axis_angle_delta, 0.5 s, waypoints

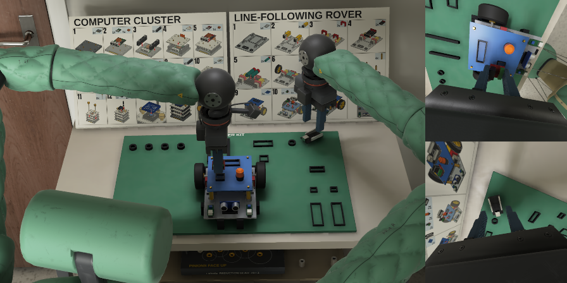R 887 -253 67, 0 0 -100, -70 -71 0, 42. L 636 -60 117, 0 0 -100, -98 -19 0, 29. Camera -556 -355 1190, 75 19 -64, 21 -98 -4

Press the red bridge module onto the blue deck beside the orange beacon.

right position: 0.0 0.2 -0.1; rotation: -0.27 -0.89 0.36 0.3
left position: -1.0 -0.5 -0.7; rotation: -0.32 0.93 0.17 0.4; gripper: 0.1
